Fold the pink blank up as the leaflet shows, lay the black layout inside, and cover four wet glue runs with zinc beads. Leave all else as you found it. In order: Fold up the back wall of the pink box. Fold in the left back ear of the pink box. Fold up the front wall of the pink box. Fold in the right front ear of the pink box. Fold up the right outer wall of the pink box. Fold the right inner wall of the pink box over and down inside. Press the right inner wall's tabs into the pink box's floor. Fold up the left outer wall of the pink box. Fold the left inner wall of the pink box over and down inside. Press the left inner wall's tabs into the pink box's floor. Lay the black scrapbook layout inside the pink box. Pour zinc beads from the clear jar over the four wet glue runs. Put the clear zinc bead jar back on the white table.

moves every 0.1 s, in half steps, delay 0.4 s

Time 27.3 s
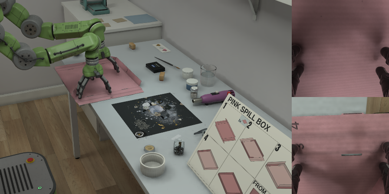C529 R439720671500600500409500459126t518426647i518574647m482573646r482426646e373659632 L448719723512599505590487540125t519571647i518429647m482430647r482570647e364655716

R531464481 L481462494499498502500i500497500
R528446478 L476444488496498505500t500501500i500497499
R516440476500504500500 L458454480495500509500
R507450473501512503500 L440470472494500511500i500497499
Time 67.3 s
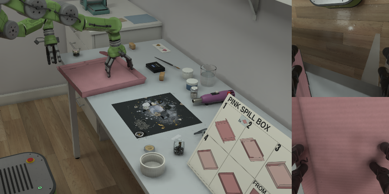C529 R467720731510599507412512453110t518440647i518566646m482556647r482439647e412627677 L372726774517590461463543583126t518574646i518426647m482426646r482574647e326663730

Rt500503500
Rt500502500m500496501r500505500
Rt500506501i500484503m500490502r500511501
Rt500508501i500479503m500485502r500515501
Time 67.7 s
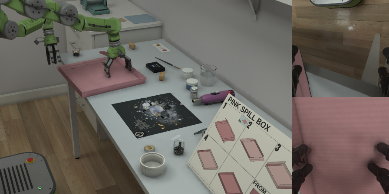C529 R467720731510599506412512453105t518443646i518564645m482554646r482445646e411627677 L372726774517590461463543583126t518574646i518426647m482426646r482574647e326663730

Rt500508501i500479503 L499498497
Rt500497500i500491502m500503501r500491500 L499498497
Rt500494499i500492501m500506500r500487499
Ri500492501m500508500
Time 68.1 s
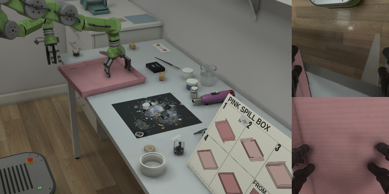C529 R466720731510599506412511453099t518447647i518562645m482552646r482452647e411626677 L372726774517590461463543583126t518574646i518426647m482426646r482574647e326663730

Ri500490501m500507500
Ri500488502m500507501
R496524492i500486502
R487524487502504494500i500486502m500507501 L497500503
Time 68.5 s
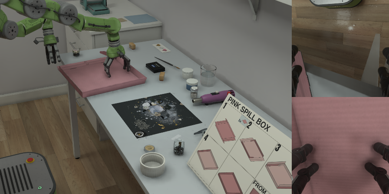C529 R466720731510599505412511453098t518447647i518561645m482551646r482449647e411626677 L371726774517590461463543583126t518574646i518426647m482426646r482574647e326663730

R481524481502506494500i500487502 L498500508
R478524478502506494500m500509500 L498498508
R474526477499506496500m500513499 L498498506
R472526476499508496500i500497501m500515499 L498498506
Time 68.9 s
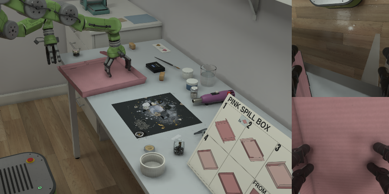C529 R467720731510599506412512454095t518446646i518557646m482552647r482446646e410629676 L371726774517590461463543583126t518574646i518426647m482426646r482574647e326663730

R473526474499508496500i500502501m500517499 L498498508
R471526474499506497500i500507501m500519499 L496498507
R474514477499504497500i500510500m500520498e473524479 L497500503e501502504
R481494481i500512500m500520498 Le501502503
